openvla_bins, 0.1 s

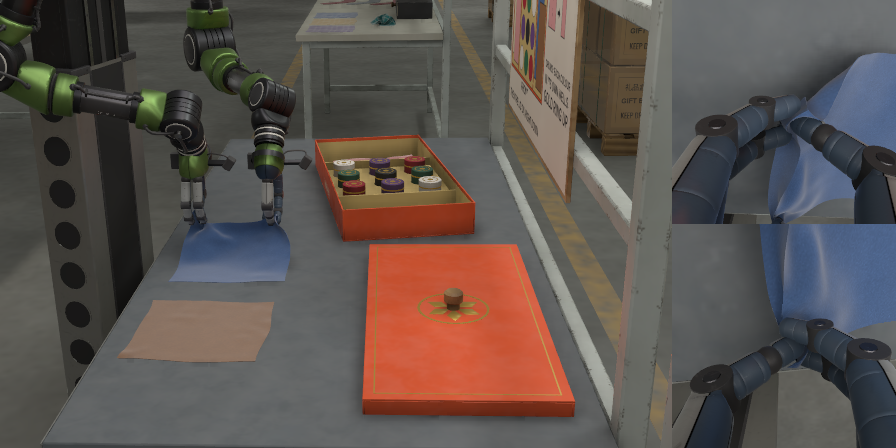R -279 -16 1843, 2 94 33, -8 34 -94, 0, tips 0 5 140, 12 5 144, -12 15 144. L -130 -14 1831, 2 94 35, -8 35 -93, 0, tips 0 13 142, 12 3 145, -12 -1 141. Base. Camera 1480, -2 -94 -34

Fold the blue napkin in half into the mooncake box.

128 128 128 128 128 128 0 128 128 128 128 128 128 128 128 128 128 128 128 128 128 128 0 128 128 128 128 128 128 128 128 128 128 128 128
